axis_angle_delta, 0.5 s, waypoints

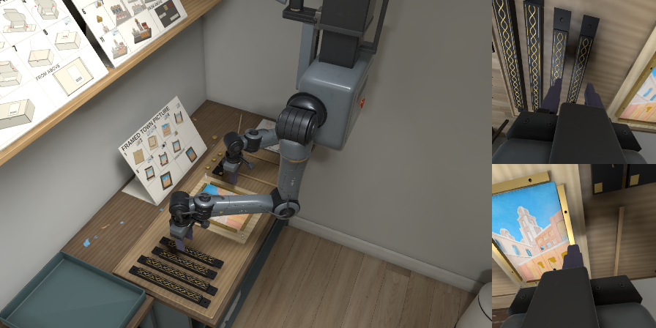R 341 65 82, 0 0 -100, 0 -100 0, 0. L 355 439 88, 0 -1 -100, 0 -100 1, 46. Base. Camera -240 1229 1370, 30 -67 -68, -90 -43 2

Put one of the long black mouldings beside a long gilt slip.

right position: 0.0 0.0 0.0
left position: 1.1 15.0 0.6; rotation: 0.76 0.19 0.62 0.7
